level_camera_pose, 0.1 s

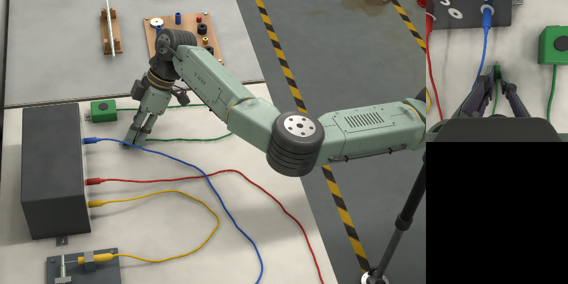R -147 1072 1005, -39 88 -26, -24 18 95, 13. Base. Camera 1876, 2 73 68, 100 -3 0
R463768501461588474476518595013 B500500500

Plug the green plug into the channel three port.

R463767502461588474476517595000
